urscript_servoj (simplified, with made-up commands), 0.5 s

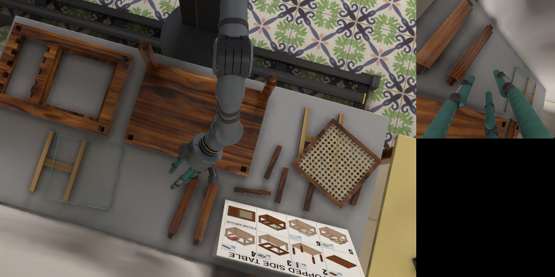R joints -56 43 70 86 -109 34 -158, 702 119 86, 53 -36 -76, 80 -9 60, 51. Torso joints 789. Base. Camera 735 231 1350, -15 -4 -99, -28 96 0
servoj([-0.9857, 0.7488, 1.2260, 1.5023, -1.9101, 0.5888, -2.7578])
rq_move(154)
set_torso([0.789])
set_base([0.000, 0.000, 0.0000])

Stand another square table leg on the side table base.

servoj([-1.3438, 1.1491, 1.3434, 1.2497, -2.5462, 0.3278, -2.1604])
set_base([0.000, 0.000, 0.0001])
